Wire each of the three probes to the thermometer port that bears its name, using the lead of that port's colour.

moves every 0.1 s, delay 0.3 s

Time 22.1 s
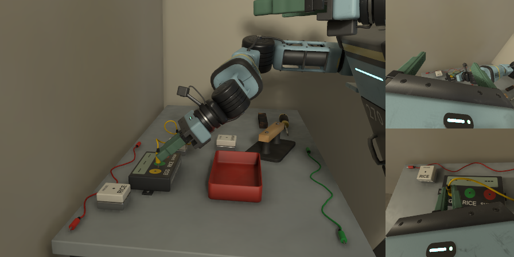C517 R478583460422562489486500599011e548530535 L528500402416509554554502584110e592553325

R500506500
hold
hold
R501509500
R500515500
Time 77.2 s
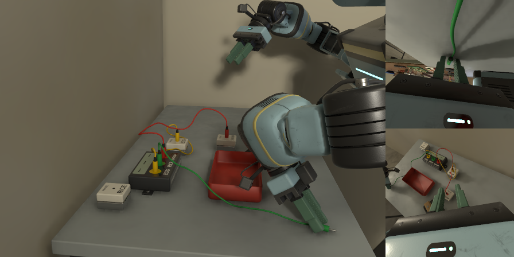C517 R530536542439567457442500582026e622523609 L561599410552578467553500585014e550533356

L494468501
L486451503502499503500e504473497
R500500500 L475447505504499506500e504468500
L466453507506500511500
L461462509509500517500
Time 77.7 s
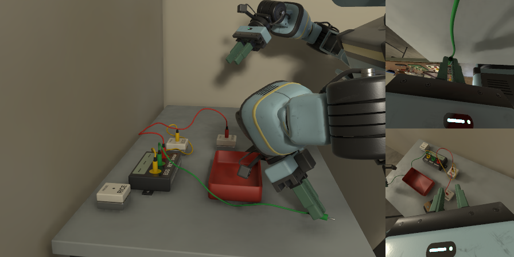C517 R530536542439567457442500582026e622523609 L559590410552579467553500585010e550530356

L457470509511499521500
L453475509512498523500
L450480510512499523500
L447485511511499523500e504494497
L445489512511499523500e503495498
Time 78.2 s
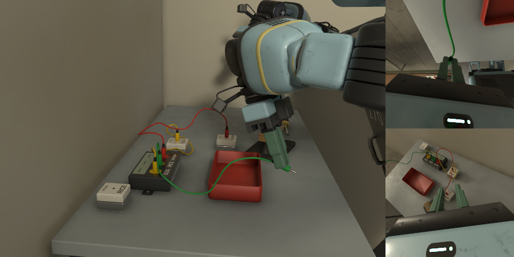C517 R530536542439567457442500582026e622523609 L539568415527595483552501586010e554516354

L445492512512499523500
L445497511512499523500
L445501511512499523500
L447505511512499523500
L449508511512499523500
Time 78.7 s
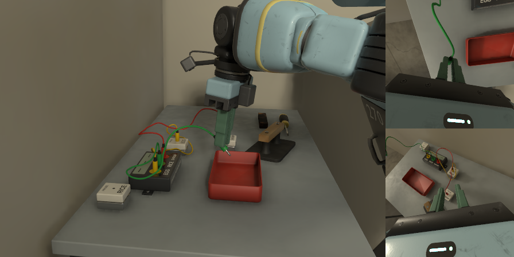C517 R530536542439567457442500582026e622523609 L510561423485599506549502587010e556514352

L453513511512499523500e499518497
L457517510512499523500
L463522508511499521500
L468528507510499518500
L476531506507500513500
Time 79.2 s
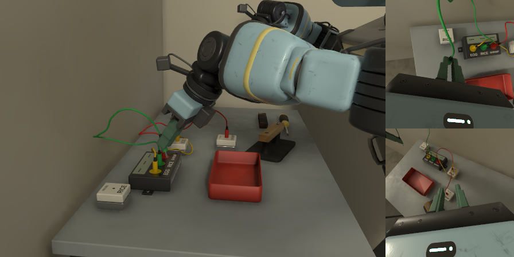C517 R530536542439567457442500582026e622523609 L482564429447580527547501588010e555522350

L486531504
L494523502
L499511501
hold
L501501501500500500500
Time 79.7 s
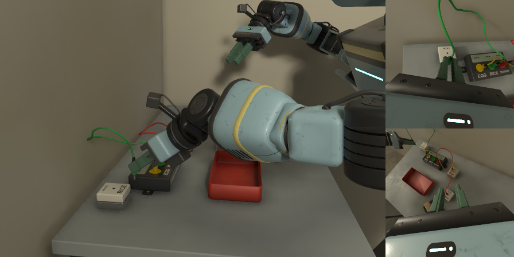C517 R530536542439567457442500582026e622523609 L469578433430562536546500589010e554536351

Le500497500
hold
hold
hold
hold
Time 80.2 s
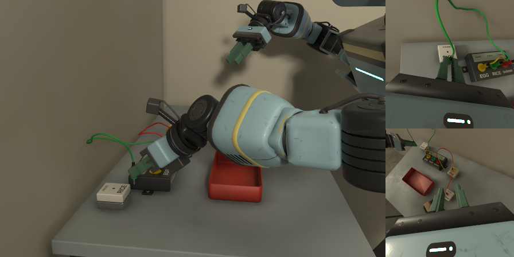C517 R530536542439567457442500582026e622523609 L469580433430562536546500589010e553537352

L485501505
L472504510
L471507510
L478509507
L489508504
L497506501
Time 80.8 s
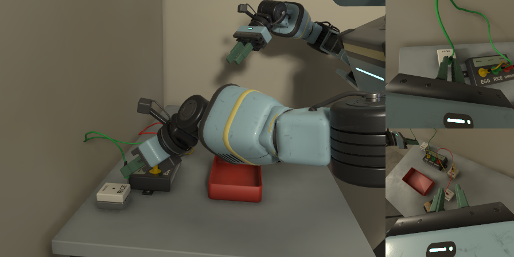C517 R530536542439567457442500582026e622523609 L463581435430562536546500589010e550537356

L500506499
L500507500e500501500
L500505500e499499501
hold
hold
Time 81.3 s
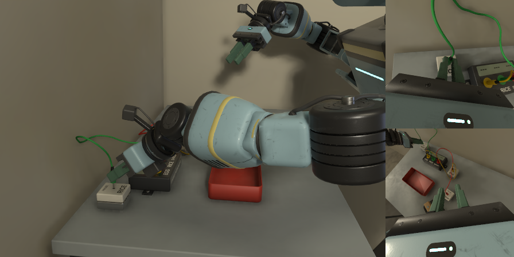C517 R530536542439567457442500582026e622523609 L457585438430562536546500589010e547539361

hold
L500509500
L500515500
L501518500
L502519500
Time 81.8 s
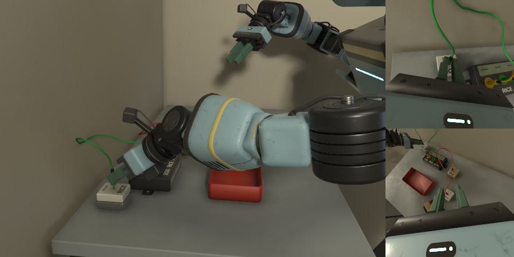C517 R530536542439567457442500582026e622523609 L457586438430561536546500589010e547539362

L502519500
hold
L501514500
hold
L501513500
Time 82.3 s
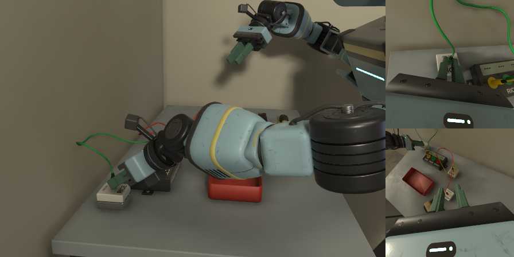C517 R530536542439567457442500582026e622523609 L457588438428559537546500589010e547542361

L501506500
L500500500
L500498501
hold
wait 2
L500498500500500501516
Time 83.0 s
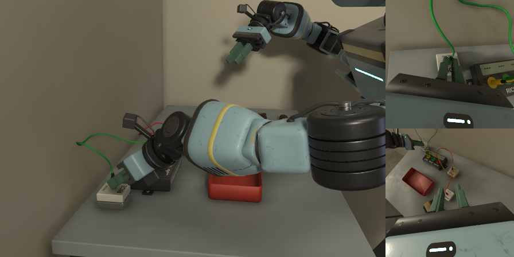C517 R530536542439567457442500582026e622523609 L457588438430562536546500589010e547541362

hold
hold
hold
L500501500
hold
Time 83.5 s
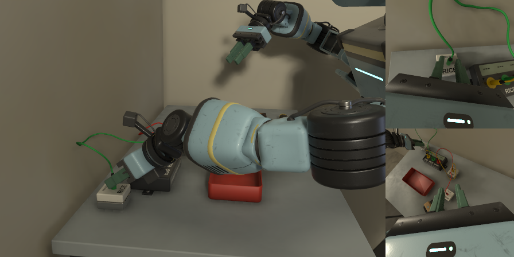C517 R530536542439567457442500582026e622523609 L457587438430561536546500589026e547541362

hold
L514487494
L527472487e515483474
L531462484e519478471
Re498503500 L530460486e519479474
L525456488501500499500e518479478
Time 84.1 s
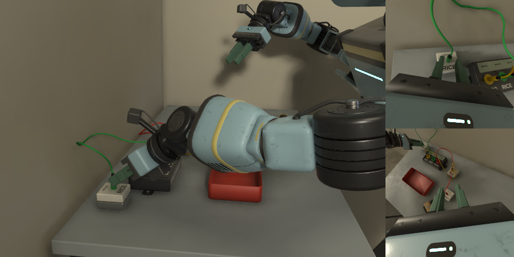C517 R530536542439567457442500582026e622523609 L461584436430561536546500589026e548540360

L522456490e515480484
L517455492e512480489
L513461494e509482493
L507477497e506490495
hold
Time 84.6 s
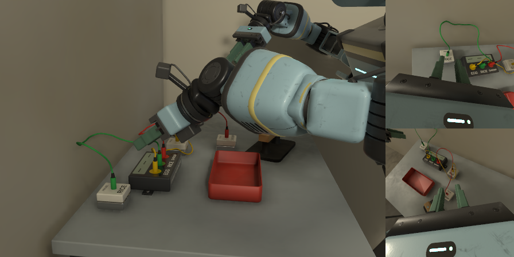C517 R530536542439567457442500582026e622523609 L475560429430561536546500589026e558528346

hold
hold
hold
L500500500
hold
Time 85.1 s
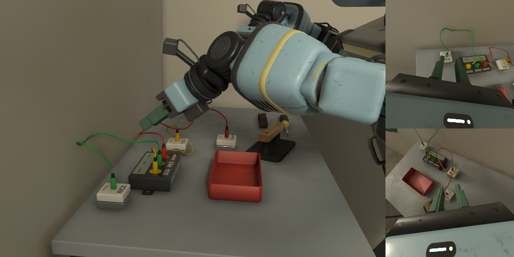C517 R530536542439567457442500582026e622524609 L477552427430562536546500589026e560524344

hold
hold
hold
hold
hold
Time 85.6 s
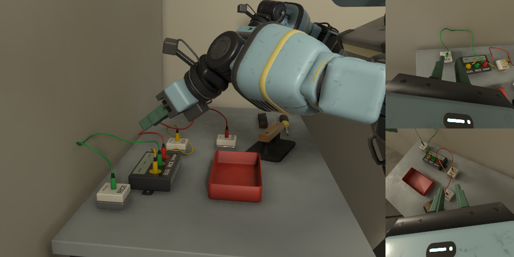C517 R530536542439567457442500582026e622523609 L477552427430562536546500589026e560524344

hold
hold
hold
hold
hold
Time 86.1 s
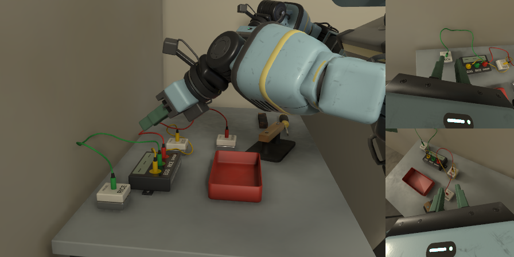C517 R530536542439567457442500582026e622523609 L477552427430562536546500589026e560524344

done
